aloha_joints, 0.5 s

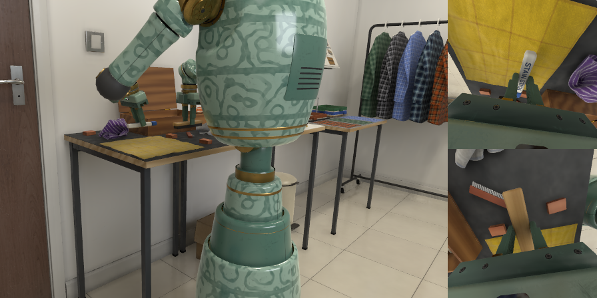R joints 53 26 -66 96 93 -117 8, 441 -119 880, -1 0 -100, -100 -2 1, 31. L joints 43 22 -46 89 90 -106 -13, 480 92 888, 1 -35 -94, 100 0 1, 17. Torso joints 385. Base. Camera -625 868 1094, 64 -73 -22, -75 -67 4
[0.756, 0.389, -0.796, 1.549, 1.572, -1.857, -0.227, 0.16, 0.923, 0.459, -1.149, 1.669, 1.624, -2.046, 0.135, 0.29, 0.385, 0.000, 0.000, 0.000]

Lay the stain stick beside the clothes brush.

[0.868, 0.471, -0.950, 1.594, 1.633, -1.750, -0.185, 0.13, 1.049, 0.508, -1.284, 1.714, 1.677, -1.953, 0.166, 0.26, 0.359, 0.000, 0.000, 0.000]
